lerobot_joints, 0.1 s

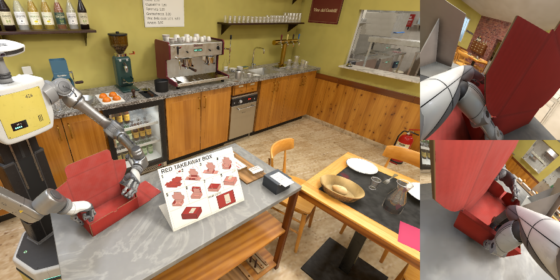R joints 82 49 -128 90 2 12 74, 603 -148 841, 0 -4 -100, 24 97 -4, 4, tips 17 40 133, 25 60 134, 6 60 133, -11 48 63. L joints 24 30 -28 82 117 -44 -17, 615 64 871, -24 -90 -36, -90 34 -26, 104, tips 8 17 129, 25 -115 134, 7 -120 131, -12 -121 128. Torso joints 794. Base. Camera 1434 -614 1723, -36 79 -49, 90 43 3
{"right_j1.pos": 82.0, "right_j2.pos": 48.6, "right_j3.pos": -127.9, "right_j4.pos": 89.6, "right_j5.pos": 2.0, "right_j6.pos": 12.0, "right_j7.pos": 73.7, "right_grip.pos": 4, "right_thumb_x.pos": 16.9, "right_thumb_y.pos": 39.9, "right_thumb_z.pos": 132.8, "right_index_x.pos": 25.4, "right_index_y.pos": 59.8, "right_index_z.pos": 133.6, "right_middle_x.pos": 5.9, "right_middle_y.pos": 59.8, "right_middle_z.pos": 133.2, "right_ring_x.pos": -11.2, "right_ring_y.pos": 48.3, "right_ring_z.pos": 63.4, "left_j1.pos": 24.3, "left_j2.pos": 30.4, "left_j3.pos": -27.9, "left_j4.pos": 82.0, "left_j5.pos": 116.7, "left_j6.pos": -43.6, "left_j7.pos": -17.2, "left_grip.pos": 100, "left_thumb_x.pos": 8.1, "left_thumb_y.pos": 16.7, "left_thumb_z.pos": 128.6, "left_index_x.pos": 24.7, "left_index_y.pos": -115.2, "left_index_z.pos": 133.8, "left_middle_x.pos": 6.9, "left_middle_y.pos": -120.2, "left_middle_z.pos": 131.5, "left_ring_x.pos": -12.1, "left_ring_y.pos": -120.7, "left_ring_z.pos": 127.7, "t1.pos": 794.2, "forward.pos": 0.0, "left.pos": 0.0, "turn_left.pos": 0.0}

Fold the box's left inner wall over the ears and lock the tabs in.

{"right_j1.pos": 80.6, "right_j2.pos": 48.3, "right_j3.pos": -127.1, "right_j4.pos": 88.7, "right_j5.pos": 2.3, "right_j6.pos": 12.3, "right_j7.pos": 73.3, "right_grip.pos": 0, "right_thumb_x.pos": 19.1, "right_thumb_y.pos": 66.5, "right_thumb_z.pos": 120.9, "right_index_x.pos": 23.0, "right_index_y.pos": 51.3, "right_index_z.pos": 129.9, "right_middle_x.pos": 5.7, "right_middle_y.pos": 51.2, "right_middle_z.pos": 128.9, "right_ring_x.pos": -11.2, "right_ring_y.pos": 47.3, "right_ring_z.pos": 62.4, "left_j1.pos": 24.2, "left_j2.pos": 30.2, "left_j3.pos": -27.6, "left_j4.pos": 81.8, "left_j5.pos": 116.8, "left_j6.pos": -43.8, "left_j7.pos": -17.7, "left_grip.pos": 100, "left_thumb_x.pos": 8.0, "left_thumb_y.pos": 16.7, "left_thumb_z.pos": 128.6, "left_index_x.pos": 24.8, "left_index_y.pos": -119.9, "left_index_z.pos": 130.8, "left_middle_x.pos": 6.9, "left_middle_y.pos": -120.1, "left_middle_z.pos": 131.5, "left_ring_x.pos": -12.7, "left_ring_y.pos": -119.8, "left_ring_z.pos": 127.9, "t1.pos": 793.6, "forward.pos": 0.0, "left.pos": 0.1, "turn_left.pos": 0.0}
